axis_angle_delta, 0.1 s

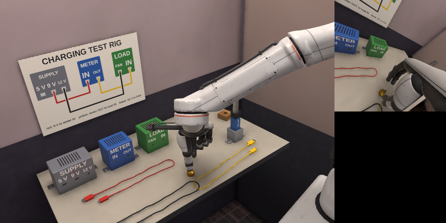R 489 214 65, 0 -1 -100, 66 -75 0, 46, tips 22 33 177, 33 100 178, 8 100 178, -14 57 94, -30 56 84. Camera -73 775 689, 66 -57 -48, -68 -73 -8

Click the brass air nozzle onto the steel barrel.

position: -0.1 0.1 -1.3; gripper: 3.6; thumb: 0.0 0.6 0.0; index: 0.0 -0.4 0.0; middle: 0.0 -0.5 0.0; ring: 0.0 0.0 0.0; little: 0.0 0.0 0.0
